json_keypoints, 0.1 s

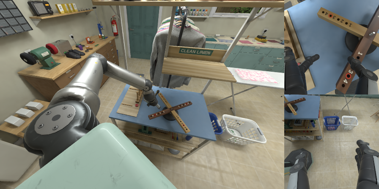R 308 -574 1181, 63 27 -73, 49 -86 11, 126, tips 0 -75 145, 23 74 147, 0 74 147, -23 74 147. L 564 322 962, 46 8 -89, -1 -100 -9, 76, tips 0 53 145, 23 -101 131, 0 -41 147, -23 -99 132. Base. Head 42 46. Camera 113 53 1614, 52 47 -72, 67 -74 0
{"right": {"points": [233.0, -605.6, 1268.9, 272.1, -510.6, 1173.0, 344.3, -636.7, 1188.9], "thumb": [0.0, -75.3, 145.1], "index": [23.0, 73.6, 146.7], "middle": [0.0, 73.6, 146.7], "ring": [-23.0, 73.6, 146.7]}, "left": {"points": [509.2, 311.9, 1068.3, 563.7, 273.8, 957.4, 564.2, 369.5, 966.5], "thumb": [0.0, 53.0, 145.3], "index": [23.0, -100.8, 130.9], "middle": [0.0, -40.8, 146.5], "ring": [-23.0, -99.0, 132.4]}, "base": [0.0, 0.0, 0.000], "head": [0.733, 0.799]}

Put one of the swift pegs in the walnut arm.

{"right": {"points": [232.7, -605.5, 1268.9, 271.9, -510.6, 1173.0, 344.0, -636.7, 1189.0]}, "left": {"points": [489.0, 339.0, 1065.1, 556.0, 319.2, 960.1, 545.3, 395.9, 967.6], "thumb": [0.0, 44.0, 145.3], "index": [23.0, -102.7, 129.0], "middle": [0.0, -28.8, 146.5], "ring": [-23.0, -102.9, 128.6]}, "head": [0.732, 0.800]}
